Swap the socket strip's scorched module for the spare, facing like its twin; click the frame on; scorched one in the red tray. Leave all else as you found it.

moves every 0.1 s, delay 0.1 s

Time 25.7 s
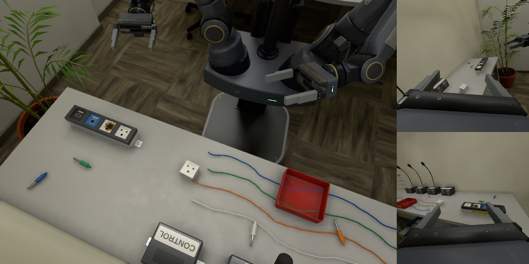C560 R448651413495511401400501505110e490578459 L549632357403507478483541590110e644578417

hold
B505499500
B517498500
R500500499 L500500499 B528497500
B531497500
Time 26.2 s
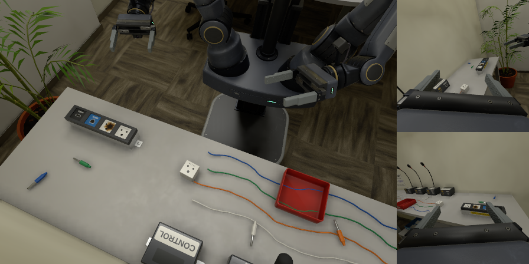C560 R447651410495511401400501505110e488578457 L548631353403507478483541590110e642578415

B521497500
hold
hold
hold
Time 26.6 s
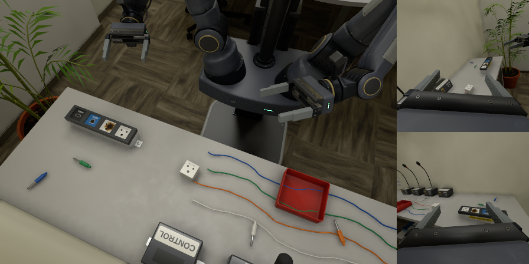C560 R443651402495511401400501505110e485578448 L544632346403507478483540590110e639578407

hold
hold
hold
hold
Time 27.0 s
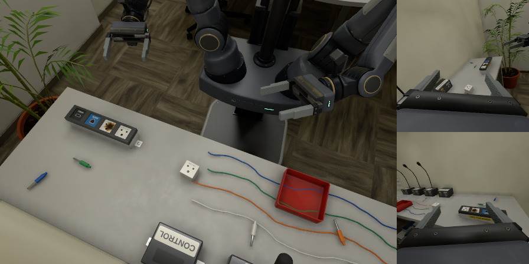C560 R444651402495511401400501505110e485578449 L545632346403507478483540590110e639578407

R500500500500499500468 L499500501500500500460
R499502496501496501500 L491504501501501498460
R497505491503493502500 L481508501502503497460
R494509485505489504500 L469514500504505495500
R493511481506485505500 L461517500505506493460
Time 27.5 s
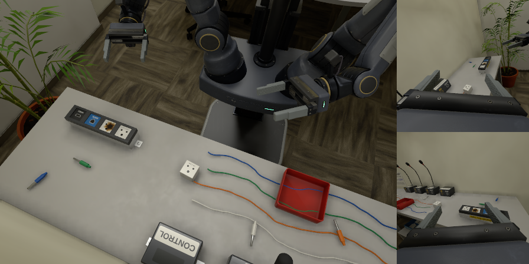C560 R443652401500513401400500500097e483579449 L541633346402510480485540591107e637578404

R492513480507484505500 L456519501505506492469
R492513481507484504500 L456519502505506492500
R492512481507484504500 L456520502505506492500
R492512481507484505500 L457519502505506493500
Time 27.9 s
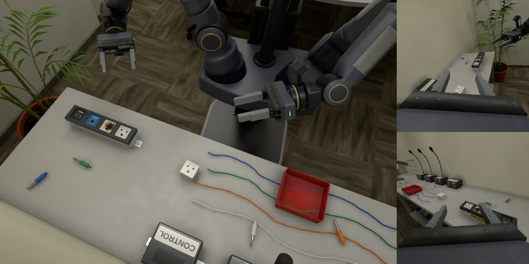C560 R439658393521523405403494477078e475582449 L523641347403521490498534594062e626577390

R492512481507484505500 L457519502505506493500
R492513481507483505500 L457519502505506492500
R492513482507483505500 L456518502505506492500
R492512483506484505500 L457518502505506493500
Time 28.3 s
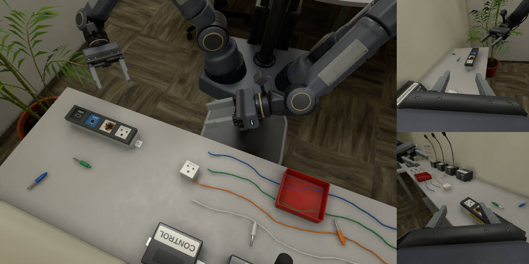C560 R435664383544536418413492450078e463590445 L502651348406534502511526596062e607581377

R492511483506484505500 L458518502505506493500
R492512483507484505500 L459518502505506493500e455513488
R491512482507484505500 L457518502505506492500e451515492
R491512482507484505500 L457518502505507492500e451519495
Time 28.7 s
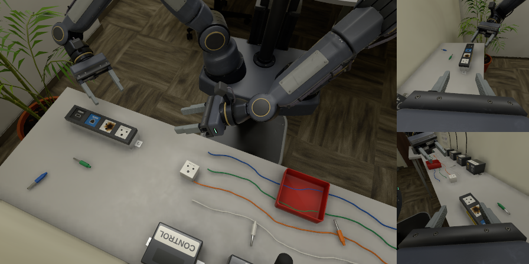C560 R431669377557545432426492433078e456595441 L486658349410542512521518596062e594585372

R491512483507484505500 L458518501505506493500e452522497
R491512483507483505500 L458518502505506493500
R490511484506484505500 L459517502505506493500
R491510485506485504500 L462516502504505493500
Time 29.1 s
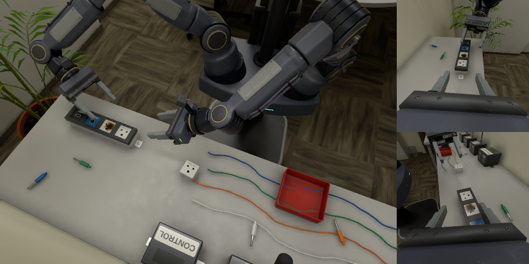C560 R426674369568556452445496417078e448605431 L467666350417551523532508594062e573594371

R494508488505488504500 L471512501503504495500
R496506492503492503500 L481507501502503497500
L492502501
L498499502
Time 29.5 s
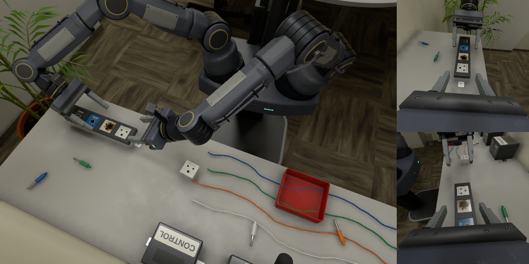C560 R423678364572562470461500408078e443614421 L454672351424557532539500592062e558605371

R501498501500500500500 L501498501
hold
hold
hold
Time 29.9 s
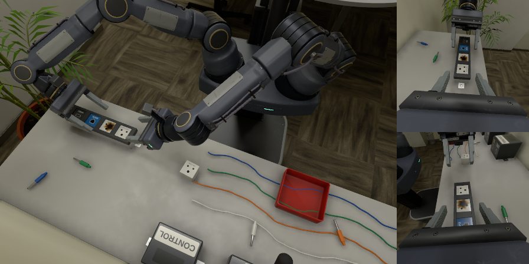C560 R423678364572562470461500408078e443615421 L453672351424557532539500592062e558605371

hold
R502498501 L502498501
hold
R502498501 L502498501
hold
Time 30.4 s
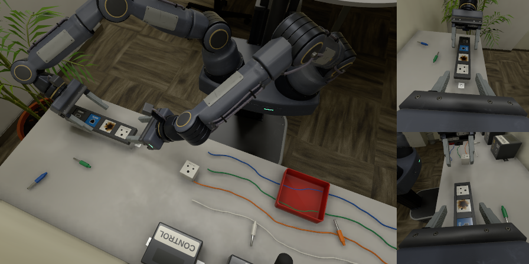C560 R423678364572562470461500408078e443614421 L454671351424557532539500592062e558605371

hold
R503509500500500500497
R504518499500500500497
R504522499
R503517500
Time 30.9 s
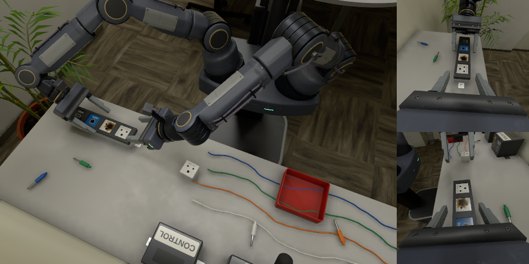C560 R424683363572562470461500408075e443615420 L454671351424557532539500592062e558605371

R502510501
hold
hold
R501499501500500501460
R501499500500500500460
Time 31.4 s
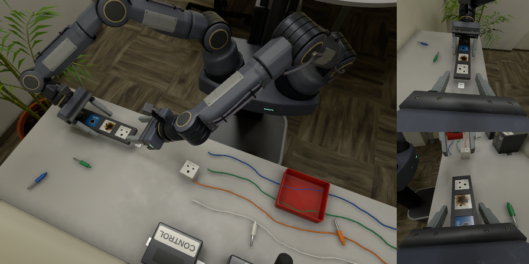C560 R424687363572562470461500408075e442617420 L454671351424557532539500592062e558605371

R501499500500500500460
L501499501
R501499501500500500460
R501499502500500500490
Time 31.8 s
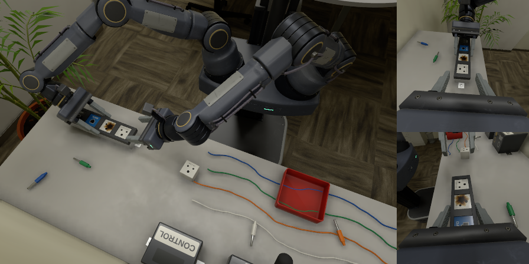C560 R424687363572562470461500408057e442617420 L454671351424557532539500592062e558605371

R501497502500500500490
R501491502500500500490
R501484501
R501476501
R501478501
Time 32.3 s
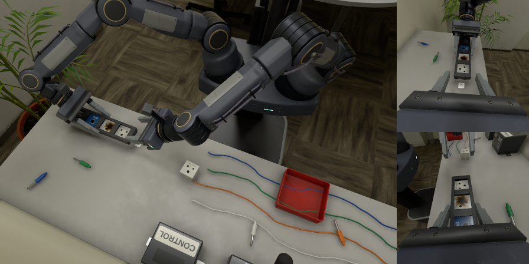C560 R424684363572562470461500408057e442616420 L453671351424557532539500592062e558605371

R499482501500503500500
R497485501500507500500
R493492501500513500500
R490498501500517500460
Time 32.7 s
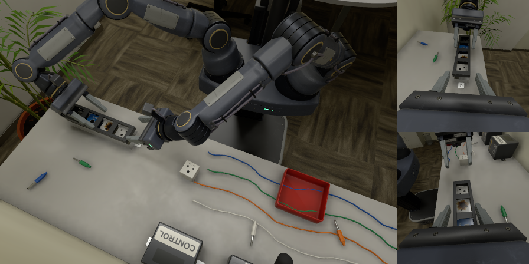C560 R423677364571562466457500410054e444612422 L454671351424557532539500592062e558605371

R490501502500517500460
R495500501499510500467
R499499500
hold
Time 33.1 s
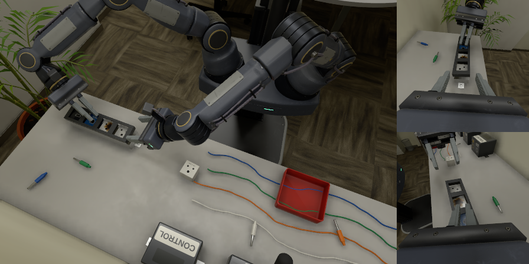C560 R419677364562562452439500421004e446608427 L454671351424557532539500592062e558605371

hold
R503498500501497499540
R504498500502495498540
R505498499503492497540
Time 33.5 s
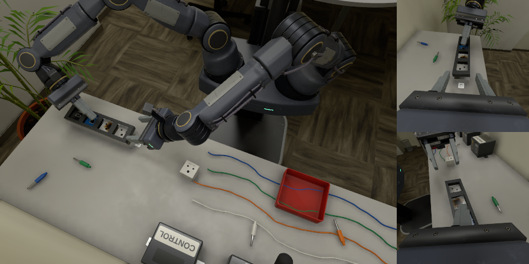C560 R419677364563562453440501420000e445609426 L454671351424557532539500592062e558605371

R506497499504489496540
R507496498504488495540
R507497499504489495540
R506497499503492496540
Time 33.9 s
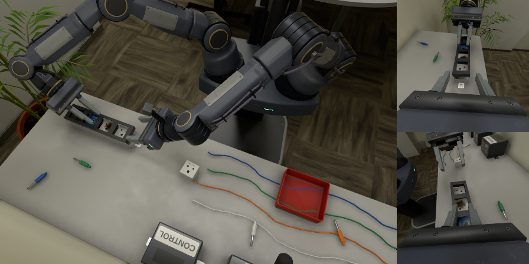C560 R421676363572560466452508413032e443615421 L454671351424557532539500592062e558605371

R504499500502494498532
R503509502
R504518503
R504521503
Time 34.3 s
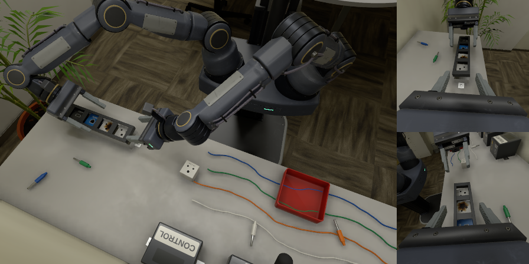C560 R422677363577558475461513409078e441620417 L454671351424557532539500592062e558605371

R503517502
R502509502
R501503501500500500500
hold
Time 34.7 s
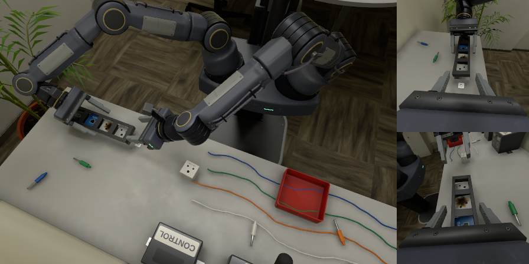C560 R423684363577558475461513409078e440622417 L454671351424557532539500592062e558605371

R501499500500500500460
R501498501500500500460
R502498501500500500460
hold
hold
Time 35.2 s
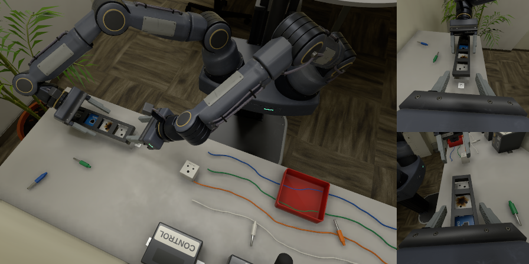C560 R423684363578558475461513409078e440622417 L454671351424557532539500592062e558605371

R501499500499500500460
R501499500499500500490
R501499501500500500490
R501498501500500500490
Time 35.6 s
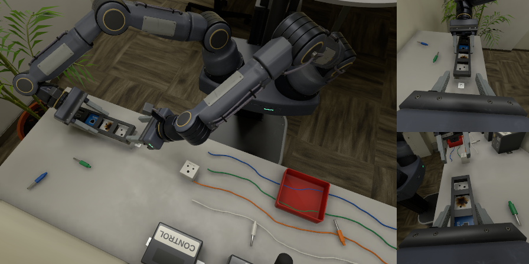C560 R423684363578558474461512409057e440622417 L454671351424557532539500592062e558605371

R501491501
R501483501
R500479501500502501500
R498480501500506501500
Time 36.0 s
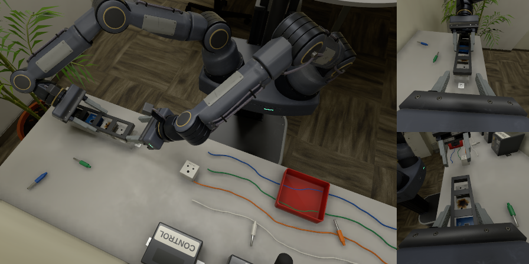C560 R423680363577558474460512409057e441620417 L454671351424557532539500592062e558605371

R494489501500511502500
R490497501499516502500
R489501502499519503500
R488501502499520503500 L500499501
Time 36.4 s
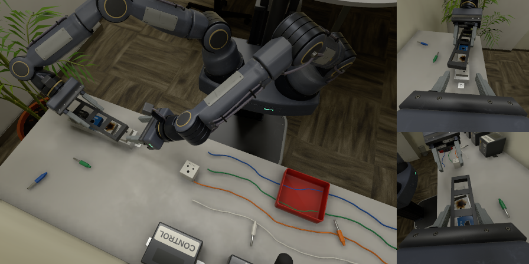C560 R420677363570559461445511417057e443615422 L454671351424557532539500592062e558605371

R488501502499520503500 L492501505
R488502502499519503500 L481504509
R487502502499519503500 L469507513
R487501502499519503500 L462509515
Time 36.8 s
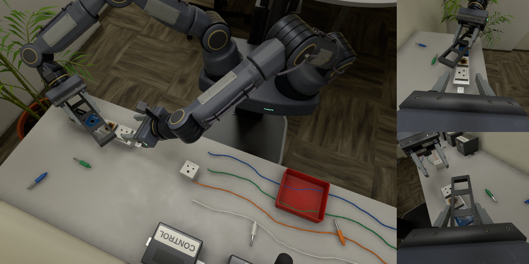C560 R414678364554561442423507436057e446608428 L448673353424557532539500592062e556607372

R487501503499519503500 L458510518
R488501503499519503500 L461509517
R488501503499519503500 L470506513
R488500503500518503500 L480504508
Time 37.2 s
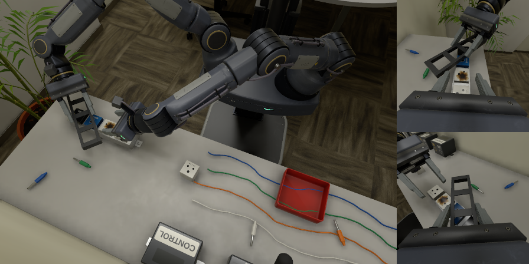C560 R408679365533562429408503460057e450602433 L431677361424557532539500592062e544619376

R490500503500514503500 L490501505
R494499502500510502500
R498499502
R500498501
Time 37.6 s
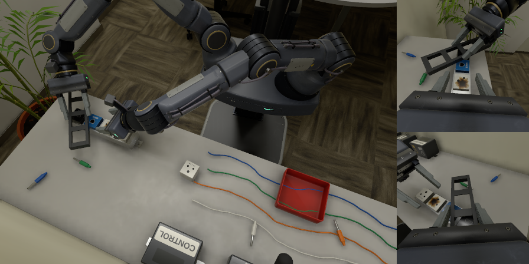C560 R404679366517563424402500478057e454597435 L427678362424557532539500592062e540625378

hold
hold
L498509501
L495519502
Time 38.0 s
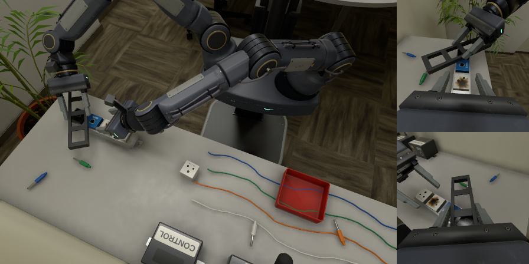C560 R404679366517563424402500478057e454597436 L427678362424557532539500592062e540625378

L496523502
L498517501
L500509501
L501503501
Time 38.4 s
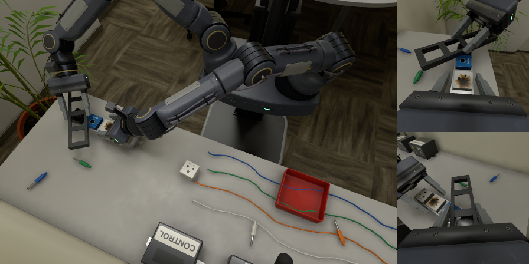C560 R404679366517563424402500478057e454597436 L425687363424557532539500592062e538631377

hold
L502499501501501500460
L502499501501501500460
L501499501500500500460
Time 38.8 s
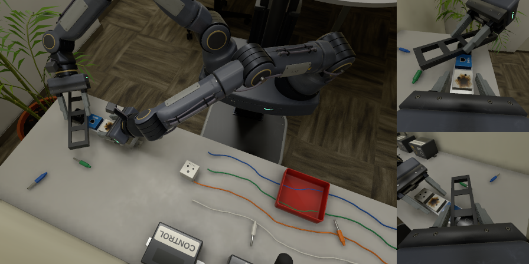C560 R404679366517563424402500478057e454597436 L425687363424556533539499592062e538632377

hold
L501499501500500500460
L502499500500500500490
L502497500500500500490
L502491500500500500490
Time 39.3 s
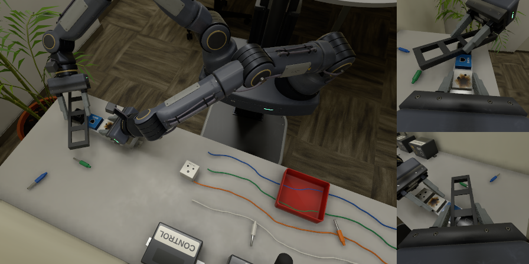C560 R404679366517563424402500478057e454597436 L425687363424557533539500592043e538632377

L501483500
L501475500
R502498501 L502468501
L503466500
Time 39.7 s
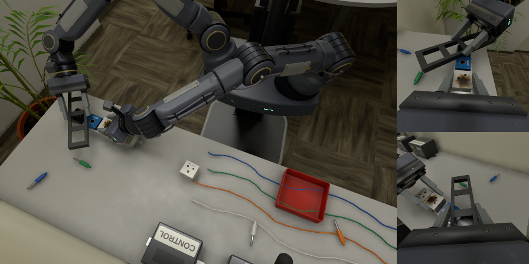C560 R404679366517563424402500478057e454597436 L425681363425557533539499592043e538630378

L506469499500499502500
L520486494500498500500
L534493489500496500500e521462499
L547497484500494499500
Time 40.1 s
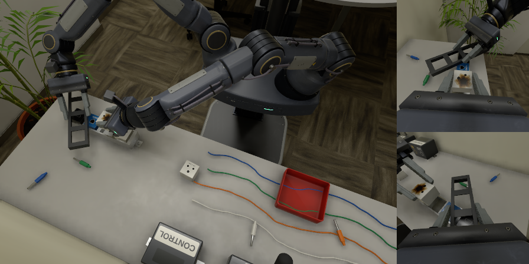C560 R404680366517563424402500478057e454597436 L430672361423556531537500593043e542622378

L554500483500493499500
L556501483500493499500
L557502483500493499500
L556502483500493500500
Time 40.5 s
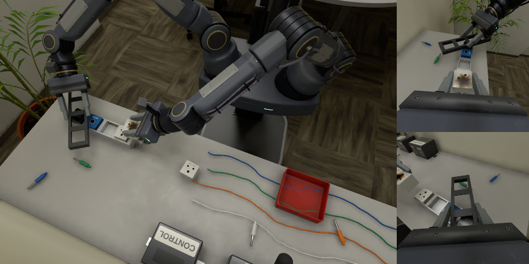C560 R404680366517563424402500478057e454597436 L451672353421556522527500596043e557604375

L555502482500493500500
L555502482500493499500
L555502483500493499500
L555501483500493500500e535487496
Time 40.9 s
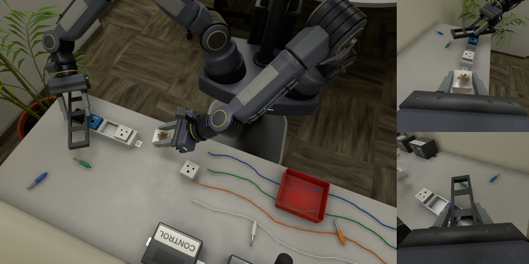C560 R404680366517563424402500478057e454597436 L474673344419557514517500599043e574594370

L555501482500493500500e533489497
L557501481500493500500e534490498
L556501482500493500500
L555501482500492500500
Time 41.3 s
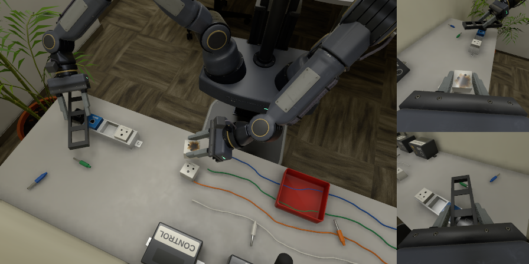C560 R404679366517563424402500478057e454597436 L497674336417556505506500600043e590588368

L556501482501492500500
L555501482501493500500
L556501482500493499500
L556501482500493499500
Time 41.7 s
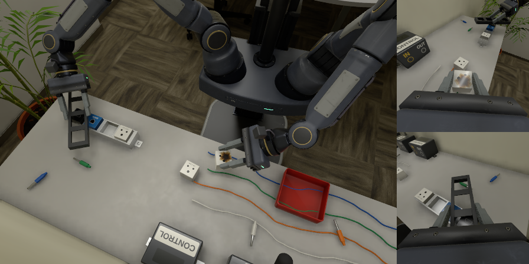C560 R404680366517563424402500478057e454597436 L520674327417556496495499600043e604585369

L556501482500493500500
L555502482500493500500
L556501482500492500500
L556501482500493500500
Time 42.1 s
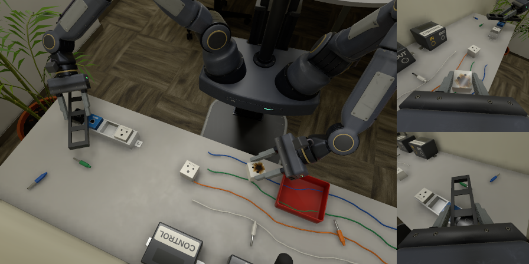C560 R404680366517563424402500478057e454597435 L543675319419557487484500599043e615583372

L557501482500493500500
L556501482500493500500e511502501
L553501483500493500500e509503499
L542500486500494500500e507503498
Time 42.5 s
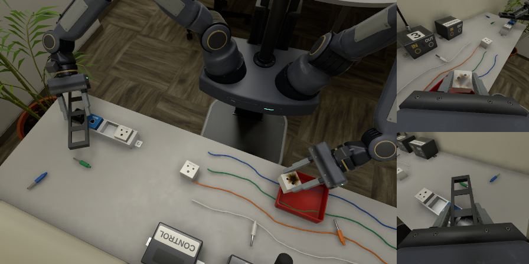C560 R404679366517563424402500478057e454597435 L566675311420557479474499597043e623583374

L529500491500496500500e506503498
L516500495e503503498
L506500499499499500500
hold
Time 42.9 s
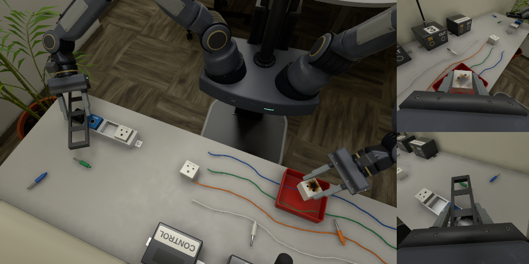C560 R404680366517563424402500478057e454597435 L576676307421557475470499595043e625584373

hold
L500508500
L501517500
L501524501
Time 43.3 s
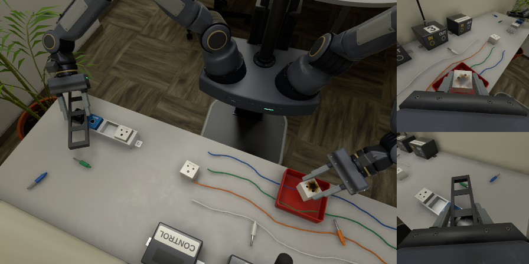C560 R404679366517563424402500478057e454597436 L576679307421556475469500595043e625586371

L501525501
L501521501
L500517500500500500518
L500509501
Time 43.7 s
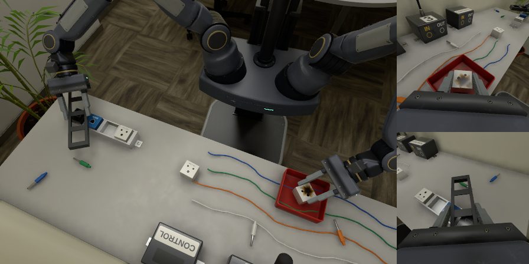C560 R404679366517563424402500478057e454597436 L576688307421556475469500595043e624589366

hold
hold
hold
L501500500
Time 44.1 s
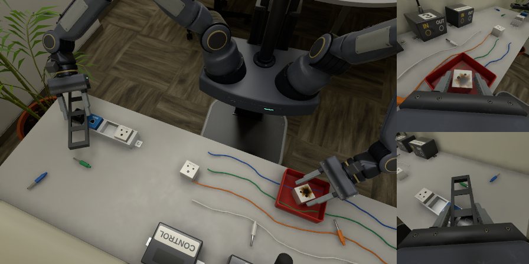C560 R404680366517563424402500478057e454598436 L576689307421556475469500595061e624590364

L501497500
L501487501500503500500
L498475503500508500506
L486472505500512500500
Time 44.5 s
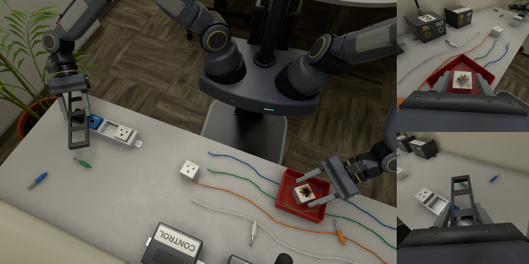C560 R404679366517563424402500478057e454598436 L576686307421556477472500596067e624589365

L472477508500514500500
L457487510500515500500
L448496512500514500500
L443501512500514500500
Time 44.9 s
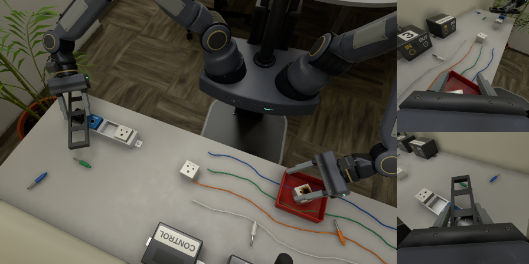C560 R404679366517563424402500478057e454597436 L562678310418557494492500600067e621587367

L443502513500514500500
L444502512500514500500
L444501512500514500500e467509487
L445501512500513500500
